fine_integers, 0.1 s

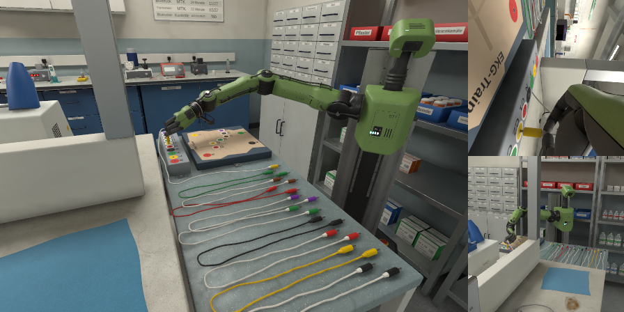R 555 -722 83, 50 -69 -52, 85 49 17, 0, tips 15 38 107, 19 53 108, 6 45 62, -10 43 56. Base. Camera 1164 -96 411, -79 -42 -45, -48 88 1
55547,-72164,8253,11625,18102,-4414,0,1484,3794,10653,1898,5269,10779,634,4471,6240,-1013,4344,5555,0,0,0

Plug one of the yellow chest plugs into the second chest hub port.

55518,-72211,7426,11876,17968,-4563,0,1936,5139,9875,2182,4026,9952,634,4475,6286,-1011,4279,5597,-24,0,-2
